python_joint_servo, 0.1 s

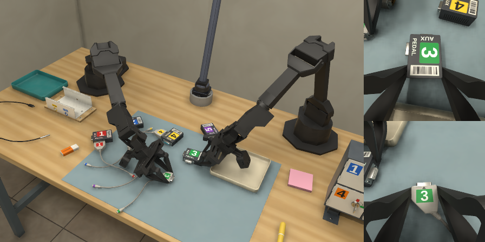R joints 41 54 54 -138 -51 -72, 481 38 13, -2 67 -74, 100 4 1, 39. L joints 38 21 111 -133 -36 -89, 359 119 15, -1 -55 -84, -100 3 0, 49. Camera 1156 304 828, -74 -25 -62, -35 94 4
right.servo_j([0.719, 0.943, 0.934, -2.411, -0.884, -1.262])
right.gripper.move(0.039)
left.servo_j([0.672, 0.361, 1.940, -2.319, -0.633, -1.555])
left.gripper.move(0.049)

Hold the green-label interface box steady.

right.servo_j([0.719, 0.943, 0.934, -2.412, -0.884, -1.259])
right.gripper.move(0.029)
left.servo_j([0.672, 0.361, 1.940, -2.321, -0.633, -1.550])
left.gripper.move(0.039)
